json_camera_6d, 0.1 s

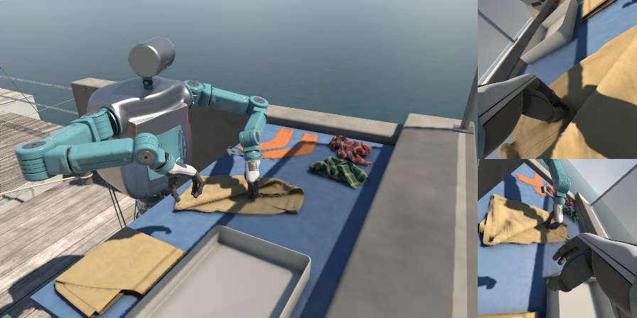R -165 114 1060, 3 89 45, 84 -27 47, 39, tips 16 20 124, 21 74 125, 4 74 125. L 50 141 1325, 3 89 46, -16 -45 88, 0, tips 13 -40 125, 22 -50 125, 3 -51 125. Base. Camera 752, -3 -89 -46
{"right": {"position": [-0.165, 0.114, 1.060], "rotation": [-0.542, -0.369, 0.755, 0.840, -0.265, 0.473], "gripper": 0.039, "thumb": [0.016, 0.020, 0.124], "index": [0.021, 0.074, 0.125], "middle": [0.004, 0.074, 0.125]}, "left": {"position": [0.050, 0.141, 1.325], "rotation": [-0.987, 0.098, -0.130, -0.160, -0.448, 0.880], "gripper": 0.000, "thumb": [0.013, -0.040, 0.125], "index": [0.022, -0.050, 0.125], "middle": [0.003, -0.051, 0.125]}, "base": [0.000, 0.000, 0.000]}

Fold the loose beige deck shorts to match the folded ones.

{"right": {"position": [-0.165, 0.114, 1.060], "rotation": [-0.542, -0.369, 0.755, 0.840, -0.265, 0.473], "gripper": 0.039, "thumb": [0.015, 0.020, 0.124], "index": [0.021, 0.074, 0.125], "middle": [0.004, 0.074, 0.125]}, "left": {"position": [0.050, 0.141, 1.326], "rotation": [-0.987, 0.098, -0.130, -0.160, -0.448, 0.879], "gripper": 0.001, "thumb": [0.020, -0.078, 0.105], "index": [0.018, -0.025, 0.113], "middle": [0.005, -0.039, 0.119]}, "base": [0.000, 0.000, 0.000]}
